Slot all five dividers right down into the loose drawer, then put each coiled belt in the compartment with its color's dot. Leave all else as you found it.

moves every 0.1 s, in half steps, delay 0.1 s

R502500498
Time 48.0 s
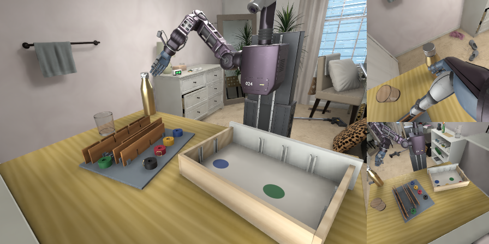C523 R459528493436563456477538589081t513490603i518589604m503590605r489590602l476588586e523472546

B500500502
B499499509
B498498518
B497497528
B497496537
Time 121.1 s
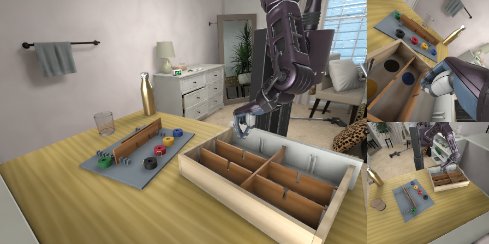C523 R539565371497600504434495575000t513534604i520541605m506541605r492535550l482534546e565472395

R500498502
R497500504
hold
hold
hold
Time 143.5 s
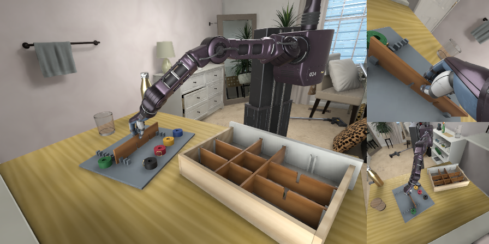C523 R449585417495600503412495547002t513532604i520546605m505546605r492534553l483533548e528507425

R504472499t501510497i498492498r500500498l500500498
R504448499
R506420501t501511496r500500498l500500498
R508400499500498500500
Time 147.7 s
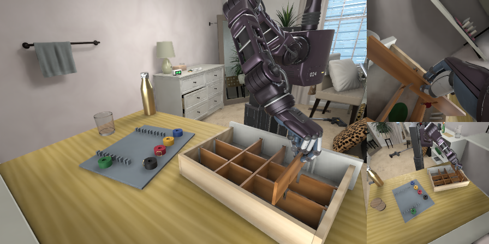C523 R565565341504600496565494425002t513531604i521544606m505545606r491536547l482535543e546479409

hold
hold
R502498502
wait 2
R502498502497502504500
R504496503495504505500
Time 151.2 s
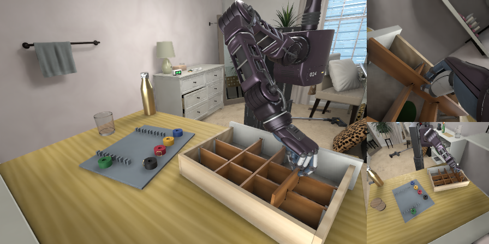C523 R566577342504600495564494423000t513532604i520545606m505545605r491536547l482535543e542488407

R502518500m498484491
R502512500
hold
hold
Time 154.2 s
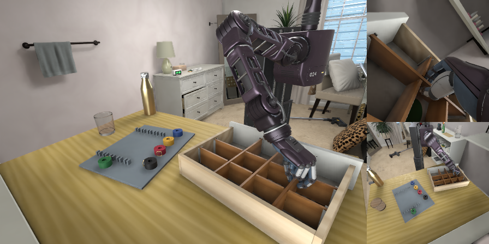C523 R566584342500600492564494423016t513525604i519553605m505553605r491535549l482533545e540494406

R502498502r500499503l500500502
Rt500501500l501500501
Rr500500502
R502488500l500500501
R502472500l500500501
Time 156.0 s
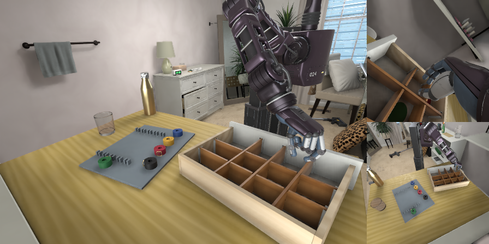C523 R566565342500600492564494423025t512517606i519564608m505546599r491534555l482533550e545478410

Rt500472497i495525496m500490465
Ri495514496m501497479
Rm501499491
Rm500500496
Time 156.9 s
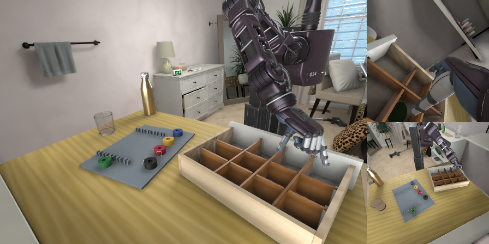C523 R565566342500600492564494423052t512495604i512580606m505536563r491534555l482533550e544478412

R434496532490518511500t501512501i501494501m500500499l500500499
R410494543488524514500t500504500i500499500m500500499l501500500
R393494550487530518500t500508500i500490499l501500499
R385496553487532520500t500517499i501481498m500500498r500500498l501500498
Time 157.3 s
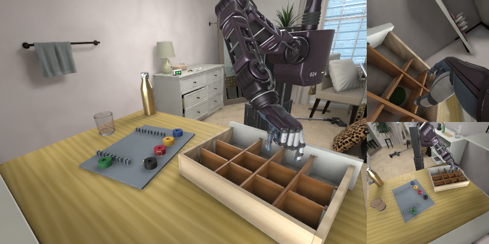C523 R551565348491599485554492416037t513506605i513573606m505537562r491534555l482533550e538478423

R381498552489534521500t500498500i500503500m500500501r500499500l500500501
R379500552491534521500i500509500l500500501
R377500552495534521500
R379502550497532520500r500500501
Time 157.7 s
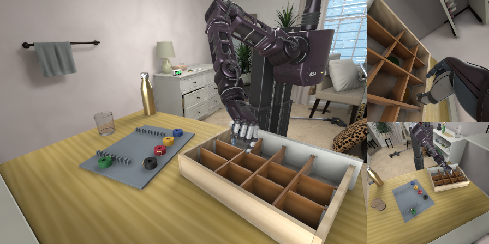C523 R528565358475595482535491407035t513507605i513572606m505536562r491533555l482533550e533480437

R379502550498532516500
R377506550500532514500
R379510550502532510500
R379512548505532509500
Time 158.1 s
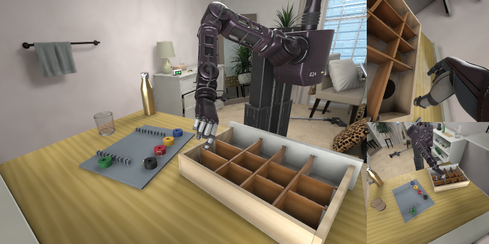C523 R504566368463592487516493402039t513504605i513575605m505537563r491533556l482533550e531483443

R382514546507532505500
R380518546508532503500
R380522546508532501500
R397538541506528501500
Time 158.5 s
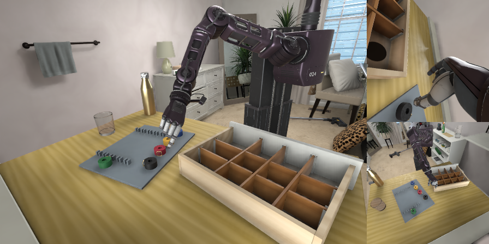C523 R480569377459591499495497400039t513504605i513575605m505537563r491533556l482533550e530487440

R424560531504520501500
R459570516502512500500
R485560506
R500540500
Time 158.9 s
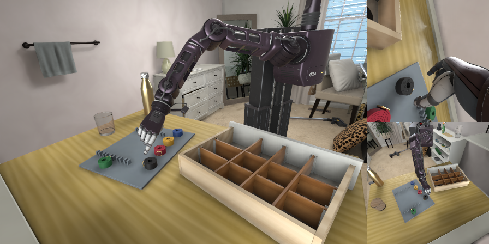C523 R466580383460591506483500401039t513504605i513575605m505537563r491533556l482533550e527499436

R504518499
hold
hold
hold
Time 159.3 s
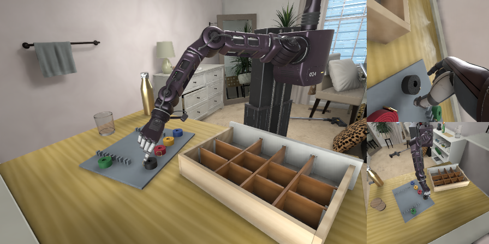C523 R466583383460591507483500401039t513504605i513575605m505537563r491533556l482533550e527501436

hold
hold
R504498499
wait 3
R504508501
R504516501
R504524499
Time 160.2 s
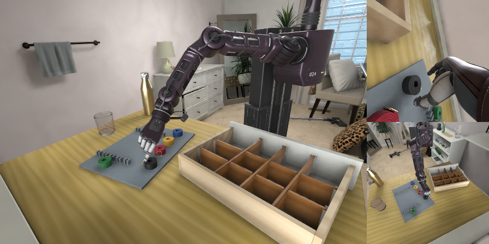C523 R466585383460591507483500401039t513504605i513575605m505537563r491533556l482533550e526502436

R502526498
R502524498
R502520500t500503500i500495500
R504514501
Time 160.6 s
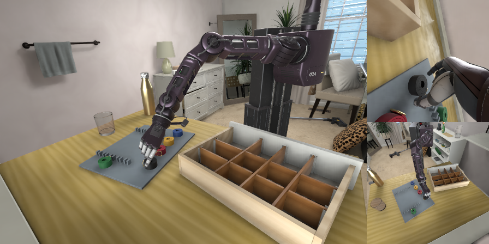C523 R466590383460591507483500401039t513504605i513574605m505537563r491533556l482533550e526506436

R504508499i500495500
Rt500503500i500495500
Ri500495500
Rt500502500i500495500
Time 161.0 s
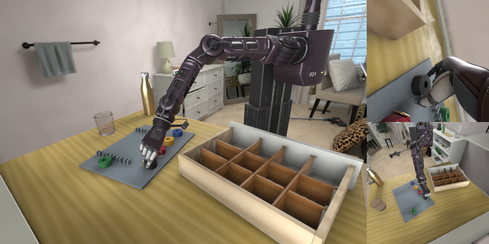C523 R466591382460591507483500401032t513508605i513567605m505537563r491533556l482533550e526507436

Rt500503500i500495500
Rt500503500i500495500
Rt500499500i500499500
Rt500505499i500495499m500500499r500500499
Rt501510499i501490498m500500497r500500498l500500498
Rt501515498i502487497r500500497
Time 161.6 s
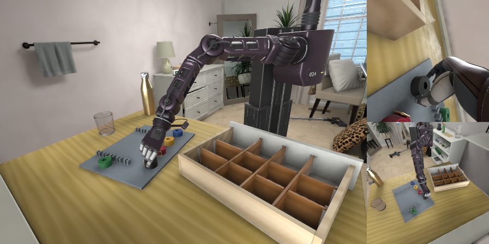C523 R466591382460591507483500401029t513509605i513563605m505537562r491533555l482533550e526507436

R504490501i501488498m500500497l501500498
R504476501t500515498i501486497m500500497r500500498l501500498
R502450502r500500498
R502424500m500500497r500500498l500500498
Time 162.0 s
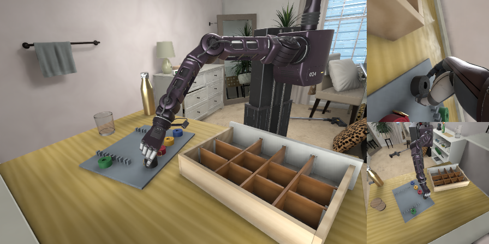C523 R466588383459591507483500401027t513510604i512563605m505537558r492533552l482533547e526504436

R508398499r500500498l500500498
R519380493500496500500
R547390485500490498500m500500498r500500498l500501498
R581416472500484498500
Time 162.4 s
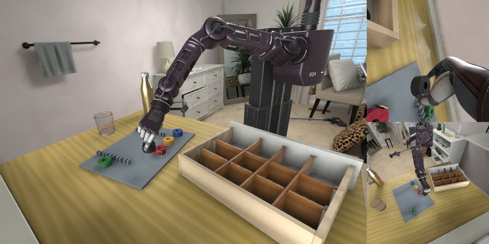C523 R468569382459591506484500401027t512510604i512563605m505537556r492533550l482533545e531486436

R611454464499478494500
R624478458499476492500m500501498r500501499l500501499
R628494459500474488500
R628502457500474484500
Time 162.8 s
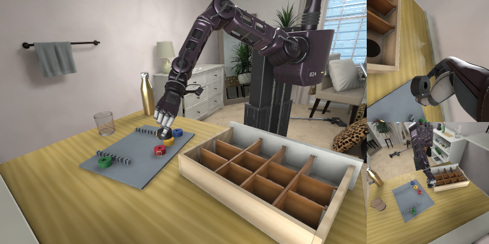C523 R488561375462592501498500400027t512510604i512563605m505537554r492534549l482534544e536475437

R620516460501476482500
R598534467500480484500r500501499l500500499
R568546478500486488500
R534548489
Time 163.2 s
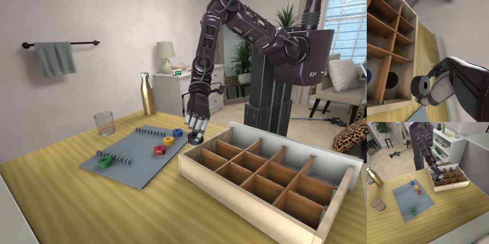C523 R509565368472596497513500401028t512510604i512563605m505538553r492535548l482535543e536476435

R513536496
Rr500501499
hold
hold
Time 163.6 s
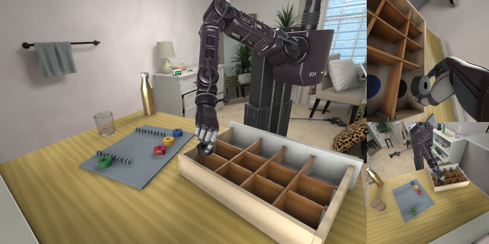C523 R512571367473596496514500401028t512510604i512563605m505538553r492536547l481535543e534480435

R504516501
R502536500
R502556500
R500564500
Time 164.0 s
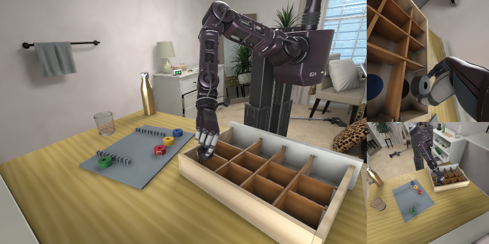C523 R512576367474596496514500401028t512510604i512563605m505538553r492536547l481535543e531485435

R502564500
R502558500
R502546500
R504534501t500511499i501489498
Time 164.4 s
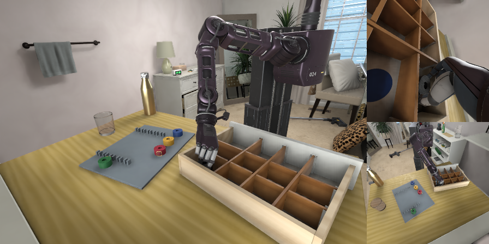C523 R511588367474596496514500401028t512510604i512563605m505538553r492536547l481535543e528495435

R504518501t500504500i501496500
R502506500t500499500i500501500
Rt500497500i500503500
hold
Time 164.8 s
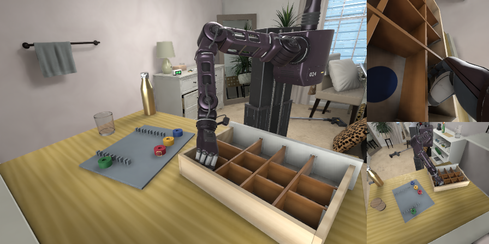C523 R512590367474596496514500401030t512509604i512565605m505538553r492536547l481535543e527498435

hold
Rt501498500i500501500
hold
hold
Rt501498500
R504496501
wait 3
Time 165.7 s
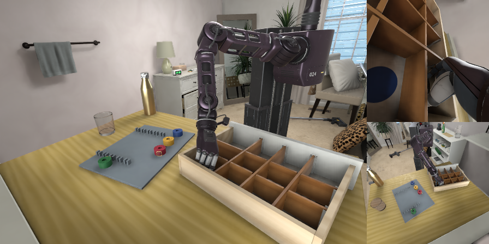C523 R512590367474596496514500401033t512507605i512566605m505538553r492536547l481535543e527497435

R502492500
R502482500t502498499
R502466502500500500500
R502448500t500494500i500508500m500500502r500500501l500500501
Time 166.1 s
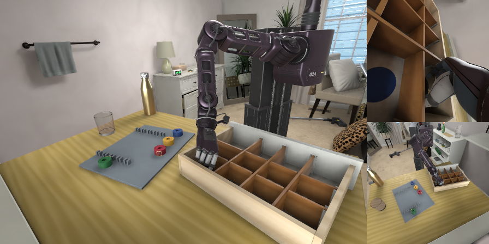C523 R512587367474596496514500401034t513506604i512566605m505538553r492536547l481535543e528495435

R502422500t499498500m500500505r500499503l500499503
R499402504500498500500m500498506r500498506l501498505
R486400528497490504500t500502500m500499506l500499503
R469418560495482505500i501501500m500500505e511456575
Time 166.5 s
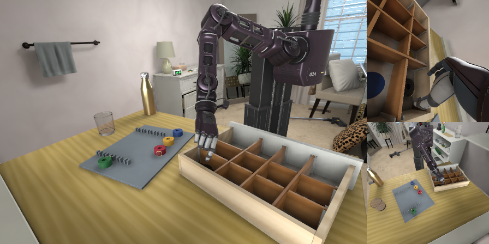C523 R511571369473596495516500401039t513503604i512574605m505536559r492534552l482533547e533480437

R448446591491474507500r500500503l500500501e493496608
R436474612491470505500m500500502r500500503l501499503e486526617
R431496617493466505500
R431506617495466505500
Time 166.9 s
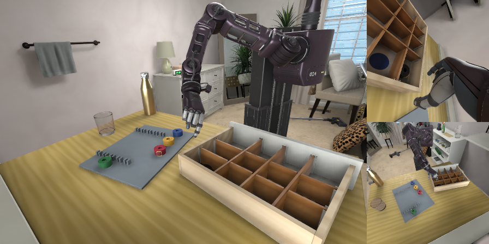C523 R499564387471595484535495406039t513504604i513574605m505537562r492534555l482532549e532482458

R434514613499466504500
R434520613503466505500
R437530610507466505500
R440540602507468505500
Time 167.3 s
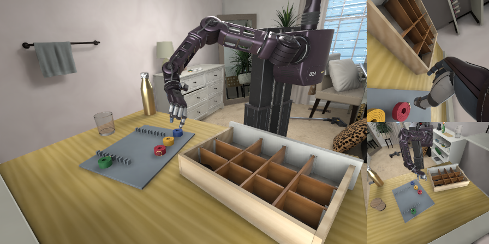C523 R486568409473594478555496416039t513504604i513575605m505536562r492534555l482532550e530492469

R454558578506476503500
R472572548504486503500
R489566521504494503500
R497550506
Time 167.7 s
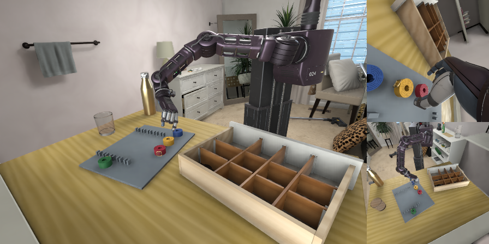C523 R479580421474594477564499423039t513504604i513575605m505536562r492534555l482532550e527505468

R502524498
hold
hold
hold
R502508498
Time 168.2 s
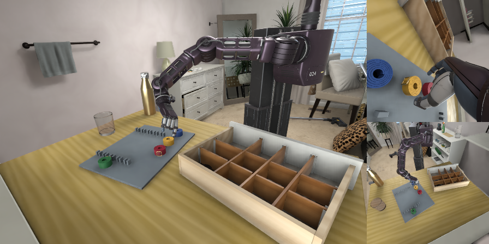C523 R479583421474594478564500424039t513504604i513575605m505536562r492534555l482532550e527508468

R502518498
R504524499
R504524499
R504524499
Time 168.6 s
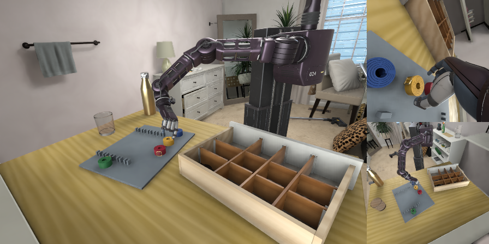C523 R479587420474594478564500423039t513504604i513575605m505536562r492534555l482532550e526511467

R502522498t500506500i500494500
R502514498
R502506500i500494500
R504502501t500504500i500494500
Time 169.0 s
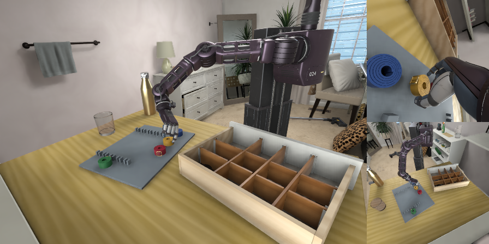C523 R479591420474594478564500423032t513509604i513570605m505536562r492534555l482532550e526514466

Rt500504500i500495500
Rt500504500i500495500
Rt500501500i500498500
Rt500506500i500494500m500500499r500500499
Rt501511499i501489499m500500497r500500497l500500498
Rt501514499i501487498l501500498
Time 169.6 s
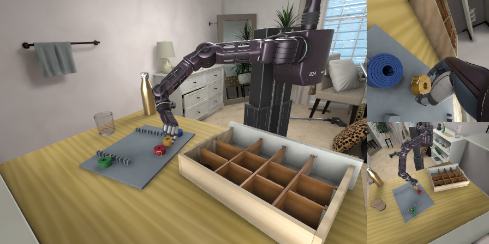C523 R479591421474594478564500423027t513511604i513565605m505536561r492534555l482532549e526514466

Rt501515498i501485497m500500497
Rt501515498m500500497r500500498l501501498
R504490499r500500498l500500498
R504476499m500500497r500500498
R502450498r500500498l500500498
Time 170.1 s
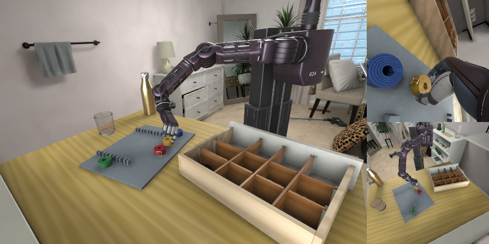C523 R479590420474594478564500423026t513512605i512564605m505537557r492534551l483533546e526512467

R502424498
R507398495m500500498r500500498l500501498
R514382486500502500500
R528390462498510498500
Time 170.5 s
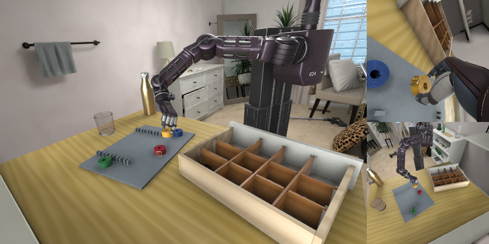C523 R479575420473594478564500423026t513512605i512564605m505537555r492534549l482533544e528499468

R549420429497518495500t500515498m500501498r499501499l500501499
R566454401497524495500
R576478386497528495500
R578492385497530495500
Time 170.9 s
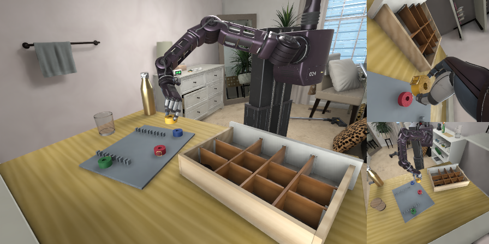C523 R488561406473594480555498416027t512512605i512564605m505537553r491534548l482534543e532484465

R578498387495528495500i503486498r500501499l500501499
R578498385495528495500
R577498384497528493500
R576500386497530493500
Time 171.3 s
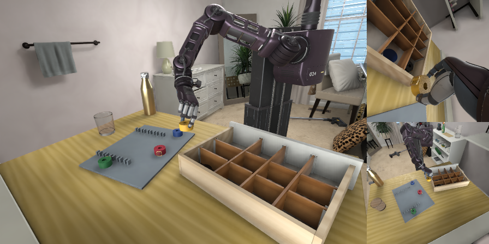C523 R503561385473595484538495408027t512512605i514564606m505538553r491535547l482535542e533478454

R578502385497530491500
R578502387495528491500
R578502385495528491500
R571512396495526493500
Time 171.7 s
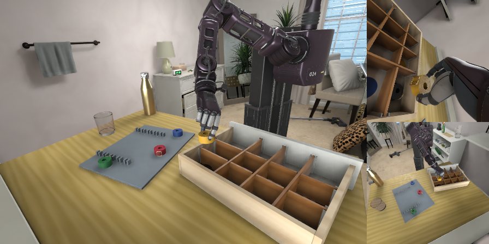C523 R517561364475596488519492402027t512512605i514564606m505538553r491535547l482535542e536476437

R560532412495522493500
R540544439497514495500t502515498i500486497r500501499
R519544471
R505532491e490532486
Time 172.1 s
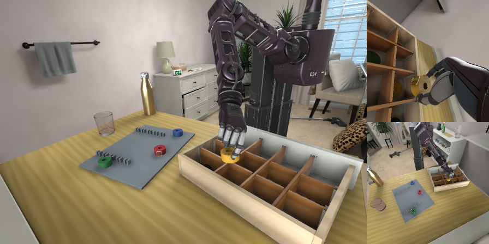C523 R527568349478597489506490401027t512512605i513564605m505538553r492536547l482535542e536482425

R504516501498500502500e492518497
hold
hold
R502498500
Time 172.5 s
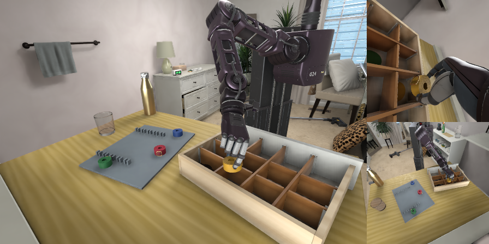C523 R527571348477597488505489401027t512512605i512564605m505538553r492536547l482535542e535484424

R500502500
R500516500
R502534500
R504552501
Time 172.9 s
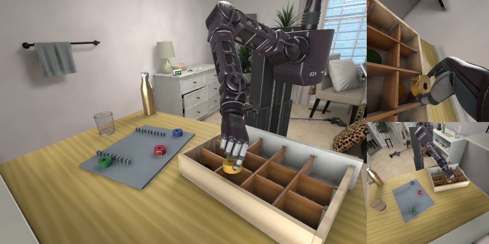C523 R527574348477597489506490401027t512512605i512564605m505538553r492536547l482535542e534486424

R502562500
R502566500
R502560500
R502546500
